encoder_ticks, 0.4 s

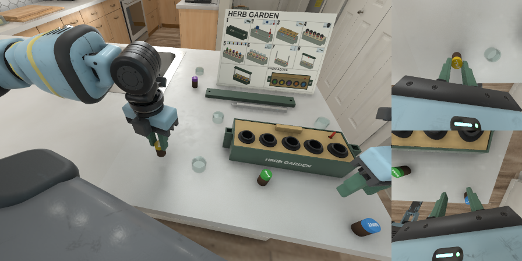R joints 129 47 -100 115 100 -86 37, 447 -200 1009, 1 2 -100, 51 -86 -1, 45. L joints 124 60 -94 130 97 -89 71, 380 244 994, 1 -1 -100, 2 -100 1, 24. Torso joints 432. Base. Head 26 47. Camera 172 34 1341, 61 30 -73, 43 -90 0
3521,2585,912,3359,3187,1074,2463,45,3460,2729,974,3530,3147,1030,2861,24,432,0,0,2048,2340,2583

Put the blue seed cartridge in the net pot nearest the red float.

3504,2705,898,3458,3152,1075,2439,45,3458,2729,972,3529,3145,1031,2860,0,433,0,0,2048,2339,2582
